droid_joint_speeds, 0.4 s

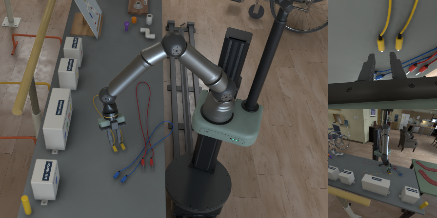R joints 64 39 6 99 28 51 -120, 383 -402 55, 32 28 -90, -66 75 0, 27. Torso joints 500. Base. Camera 1485 14 1523, -68 -13 -72, -29 95 10

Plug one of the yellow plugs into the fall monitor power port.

[0.00, 0.04, 0.00, -0.02, 0.00, -0.01, 0.00, 0.76, 0.000, 0.000, 0.000, 0.000]
